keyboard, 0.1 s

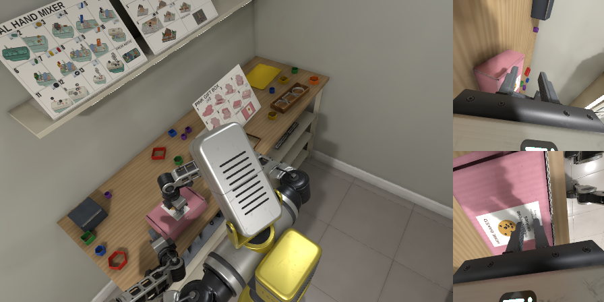R -311 1052 617, 0 100 1, 74 0 -67, 20. L -382 997 476, -58 34 74, -21 -94 26, 40. Base. Camera 1133, -7 74 67, 100 10 0

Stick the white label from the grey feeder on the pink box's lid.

R> d5 r17 w3 j1 x1 L> z6
